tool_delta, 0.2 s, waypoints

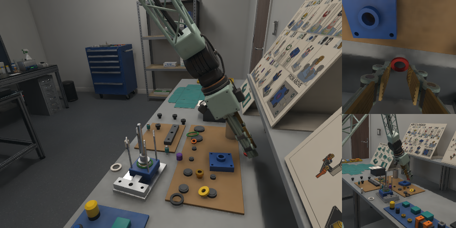R 251 396 559, 49 86 -13, 26 0 97, 36. Camera 1248, -2 42 91, 100 5 0

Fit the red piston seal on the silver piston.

R530517456500500501492
